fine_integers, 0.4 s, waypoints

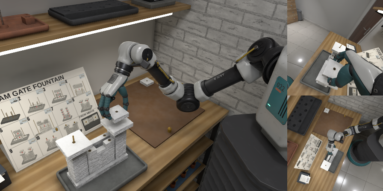R 504 -227 1051, -12 21 -97, 85 52 0, 59, tips 15 10 124, 23 85 125, 6 85 125, -10 43 56, -22 42 51. Base. Camera 549 431 1575, -17 -81 -56, -98 17 6
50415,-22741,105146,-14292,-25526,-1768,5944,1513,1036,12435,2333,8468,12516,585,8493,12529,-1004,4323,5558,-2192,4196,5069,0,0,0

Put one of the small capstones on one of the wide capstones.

50400,-22747,102605,-14194,-25573,-1883,4542,1603,3021,12172,2267,7388,12452,640,7476,12333,-1035,4265,5581,-2153,4195,5067,29,-12,3
